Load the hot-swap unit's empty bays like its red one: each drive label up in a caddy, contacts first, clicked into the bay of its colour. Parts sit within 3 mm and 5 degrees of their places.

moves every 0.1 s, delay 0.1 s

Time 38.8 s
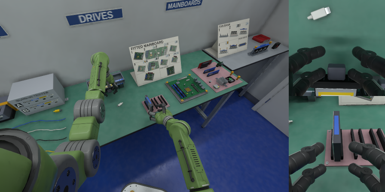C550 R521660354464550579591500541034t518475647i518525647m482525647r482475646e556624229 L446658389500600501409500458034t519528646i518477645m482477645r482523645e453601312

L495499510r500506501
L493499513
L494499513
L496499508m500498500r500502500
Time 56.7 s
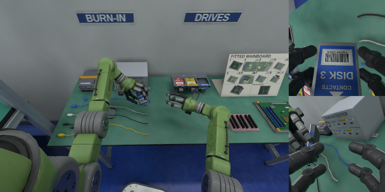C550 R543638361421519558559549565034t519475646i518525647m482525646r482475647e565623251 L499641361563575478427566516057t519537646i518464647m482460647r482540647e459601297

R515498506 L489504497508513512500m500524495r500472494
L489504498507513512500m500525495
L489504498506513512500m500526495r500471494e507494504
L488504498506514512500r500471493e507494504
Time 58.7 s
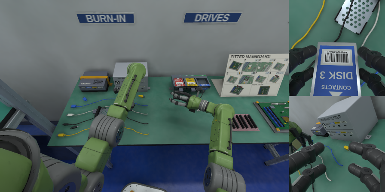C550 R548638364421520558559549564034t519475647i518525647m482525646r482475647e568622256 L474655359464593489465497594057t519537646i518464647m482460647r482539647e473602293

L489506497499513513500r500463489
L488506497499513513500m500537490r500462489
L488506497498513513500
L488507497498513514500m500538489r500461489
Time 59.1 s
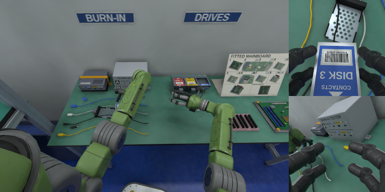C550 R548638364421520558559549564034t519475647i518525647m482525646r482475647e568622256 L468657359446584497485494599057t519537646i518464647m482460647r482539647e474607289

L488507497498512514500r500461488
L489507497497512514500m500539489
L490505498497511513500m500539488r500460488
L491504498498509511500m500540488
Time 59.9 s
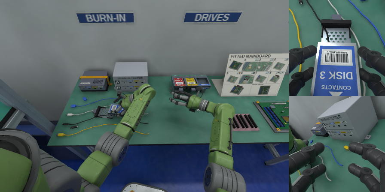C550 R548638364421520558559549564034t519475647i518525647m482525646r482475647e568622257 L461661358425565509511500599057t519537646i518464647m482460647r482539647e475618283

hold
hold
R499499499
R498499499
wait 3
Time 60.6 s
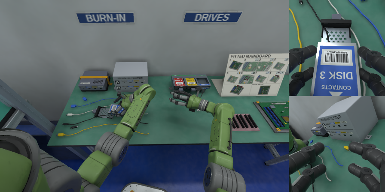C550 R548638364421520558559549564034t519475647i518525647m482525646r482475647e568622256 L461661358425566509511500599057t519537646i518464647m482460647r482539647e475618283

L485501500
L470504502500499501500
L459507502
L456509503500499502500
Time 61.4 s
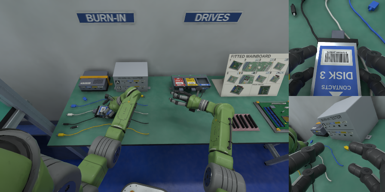C550 R548638364421520558559549564034t519475647i518525647m482525646r482475647e568622256 L441669360423564507509501600057t519537646i518464647m482460647r482539647e469622281

L500499499
hold
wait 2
L500500499
L499502499499501500500
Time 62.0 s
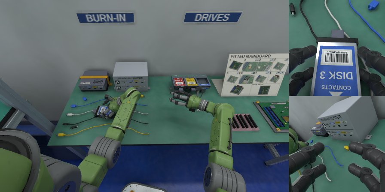C550 R548638364421520558559549564034t519475647i518525647m482525646r482475647e568622256 L441669360423564507510500600057t519537646i518464647m482460647r482539647e468623281

L499503499
L499504499
L500505499
L500505499
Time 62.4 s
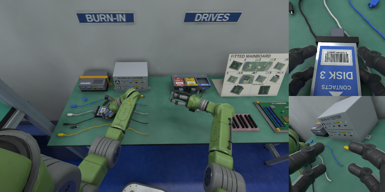C550 R548638364421520558559549564034t519475647i518525647m482525646r482475647e568622256 L440671360423564507511502599057t519537646i518464647m482460647r482539647e468623281

hold
L500500499
hold
hold
hold
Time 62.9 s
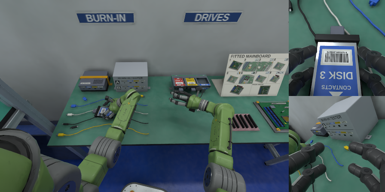C550 R548638364421520558559549564034t519475647i518525647m482525646r482475647e568622257 L440672360423564507511501599057t519537646i518464647m482460647r482539647e468623282

hold
L499500499
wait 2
Lt500505500i500495500m500537490r500464490
Lt500510500i500489500m500531492r500469492
Lt500514500i500485500m500525495r500475495
Lt500511500m500523496r500478496
L499501500m500521497r500480497
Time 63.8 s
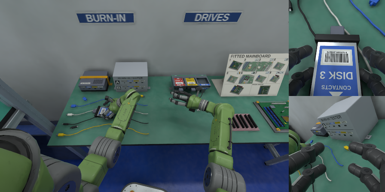C550 R548638364421520558559549564034t519475647i518525647m482525646r482475647e568622257 L440672360423564507511501599075t519546647i518455647m482460647r482540647e468623282

Lm500519497r500482498
Lm500517498r500484498
Lm500515498r500487499
Lm500513499r500489499
Lm500511499r500491500
Lm500509500r500494500
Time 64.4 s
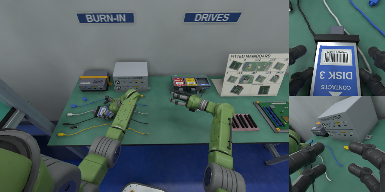C550 R548638364421520558559549564034t519475647i518525647m482525646r482475647e568622257 L440672361423564507510501599088t519552647i518449647m482458647r482541647e468623282

Lm500507500r500496500
Lm500505500r500498500
L499501499m500503500r500501500
Lm500501500r500503500
Lm500499500r500505500
Lm500497500r500506501
Lm500496500r500508500
Lm500494500r500510500
Lm500493500r500511500
Lm500494500r500510500
Lr500509500
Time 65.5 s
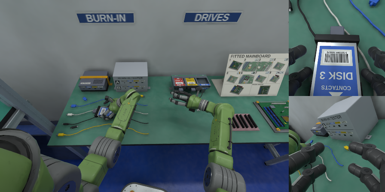C550 R548638364421520558559549564034t519475647i518525647m482525646r482475647e568622257 L440672361423564507511501599088t519552647i518449647m482452647r482548647e468624282

hold
Lr500506499
L498500499500500498500
L495499500499500493500
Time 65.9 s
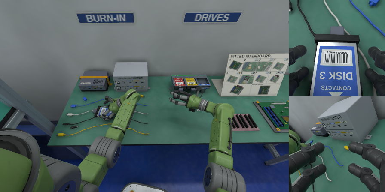C550 R548638364421520558559549564034t519475647i518525647m482525646r482475647e568622257 L440672361423564508510501599088t519552647i518449647m482449647r482553647e468624282

L491498501498500488500
L488497500498500485500r500499500
L487497500498500483500r500496500
L487498500499500482500
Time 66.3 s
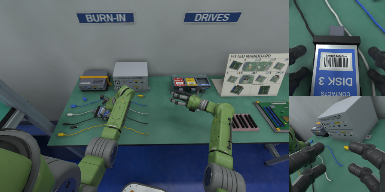C550 R548638364421520558559549564034t519475647i518525647m482525646r482475647e568622256 L437672361434575506511501599088t519552647i518449647m482449647r482556646e465622280

L488499500499500482500
L488499501498500482500
L488499501498500482500
L487501501499500482500
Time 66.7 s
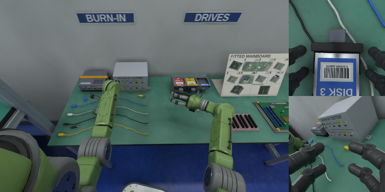C550 R548638364421520558559549564034t519475647i518525647m482525646r482475647e568622257 L433673361456590504511501599088t519552647i518449647m482449647r482553646e459620281

L487502500499500482500
L488503500498500482500
L488503500498500483500
L489503500499500484500
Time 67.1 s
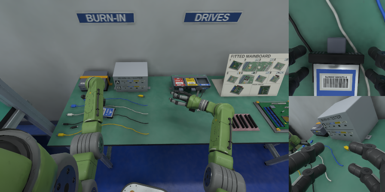C550 R548638364421520558559549564034t519475647i518525647m482525646r482475647e568622257 L428674362482598502511500599088t519552647i518449647m482449647r482553646e452617284

L491502500500499487500
hold
L499500499500500498500
hold
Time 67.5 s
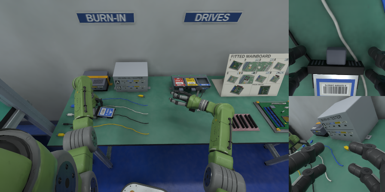C550 R548638364421520558559549564034t519475647i518525647m482525646r482475647e568622256 L425675362500600501510499599088t519552647i518449647m482449647r482553646e447615287

Lt500497500i500504500m500502499r500495500
Lt500491500i500509500m500508499r500489500
Lt500489500i500512500m500511500r500487501
Lt500491500i500512500m500512500r500487500
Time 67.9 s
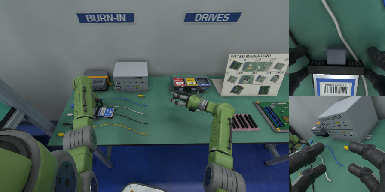C550 R548638364421520558559549564034t519475647i518525647m482525646r482475647e568622257 L425675362500600500511500599081t519549647i518452647m482451646r482549646e447614287

Lt500494500i500512500m500500501r500500501
Lt500496500i500512500m500499500r500501500
L500499499t500493500i500512500
Lt500489500i500512500
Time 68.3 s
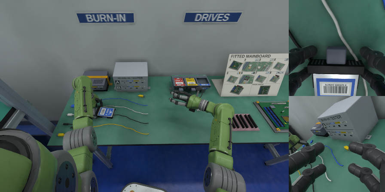C550 R548638364421520558559549564034t519475647i518525647m482525646r482475647e568622257 L425675362500600501511499599057t519539647i518466647m482453647r482545647e447614287

Lt500488500i500512500
Lt500488500i500511500
Lt500488500i500506500
Lt500497499i500507498m500507500r500493500
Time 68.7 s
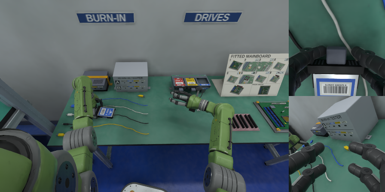C550 R548638364421520558559549564034t519475647i518525647m482525646r482475647e568622257 L425675362500600500511500599032t519526647i518478647m482452647r482546647e447614287

Lt500490496i500521491m500524498r500476497
Lt500481490i500535481m500540491r500459490
Lt500474486i500541475m500546486r500451484
Li500539476m500544487
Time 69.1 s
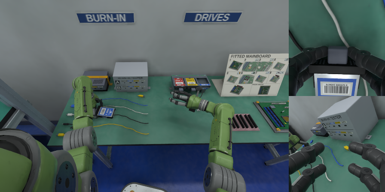C550 R548638364421520558559549564034t519475647i518525647m482525646r482475647e568622257 L425675362500600500511500599022t519520645i518482646m482458646r482544646e447615287

Lt500476488r500452485
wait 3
L500487499
L500473499
L501461499
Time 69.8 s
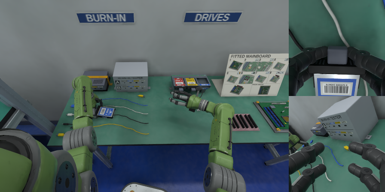C550 R548638364421520558559549564034t519475647i518525647m482525646r482475647e568622256 L425674362500600500511500599021t519519645i518482646m482458646r482543646e447614287

L501455498
L501459498
L501468499
L501482499
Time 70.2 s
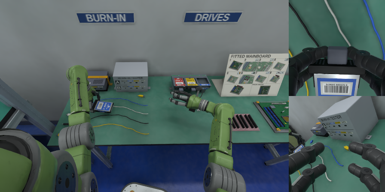C550 R548638364421520558559549564034t519475647i518525647m482525646r482475647e568622256 L425657362499600501511499599021t519519645i518482646m482458646r482543646e447607288

L500493499
hold
hold
hold
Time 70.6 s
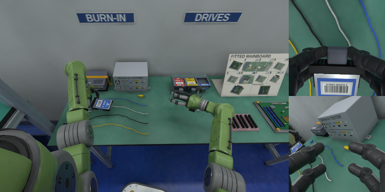C550 R548638364421520558559549564034t519475647i518525647m482525646r482475647e568622256 L425653362500600501511500599021t519519645i518482646m482458646r482543646e447604288

hold
L501497499
hold
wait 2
Lt499477489i500539477m500544486 B501498498
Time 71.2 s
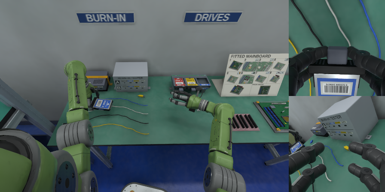C550 R548638364421520558559549564034t519475647i518525647m482525646r482475647e568622256 L425653362500600500511500599021t519519645i518482646m482458646r482543646e447604288

L501498498 B503491490
B506480478
B510469466
B513459457
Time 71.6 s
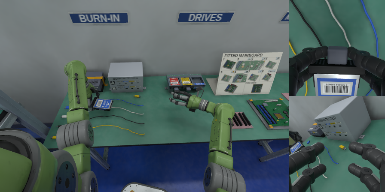C550 R550637364421520558559548564034t519475647i518525647m482525646r482475647e569622257 L427653362500600501511499599021t518519645i518482646m482458646r482543646e447604288

B515451448
B516444441
B516439435
B517436432
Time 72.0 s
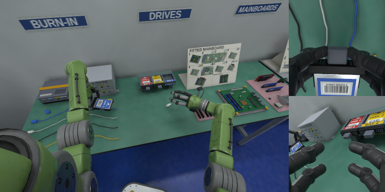C550 R549638364421520558559549564034t519475647i518525647m482525646r482475647e564622257 L426653361500600500511500599021t518519645i518482646m482458646r482543646e442604285

B517436431
Lt500478490i500538478 B517436431
B517438434
B516442438
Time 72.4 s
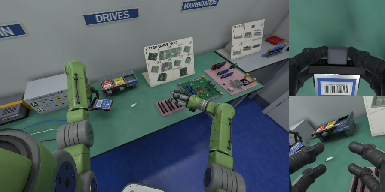C550 R548638364421520558559549564034t519475647i518525647m482525646r482475647e563622257 L425653361500600500511500599021t519519645i518482646m482458646r482543646e441604286

B515449445
B513457453
B510466463
B507476474
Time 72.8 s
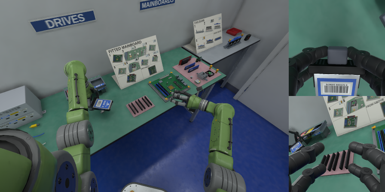C550 R547638363421519558559549564034t519475647i518525647m482525646r482475647e563622256 L424652361499600500511500599021t519519645i518482646m482458646r482543646e442604286

B504487486
hold
hold
hold
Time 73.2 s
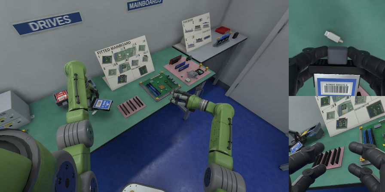C550 R547638364421520558559549564034t519475647i518525647m482525646r482475647e567622256 L424652362499600500511500599021t519519645i518482646m482458646r482543646e445604288

hold
hold
hold
hold
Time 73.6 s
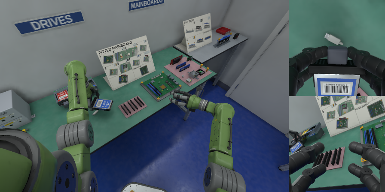C550 R548638364421520558559549564034t519475647i518525647m482525646r482475647e568622256 L425653362500600500511500599021t519519645i518482646m482458646r482543646e447604288

hold
hold
L500499497500494499500
L501499495500488499500
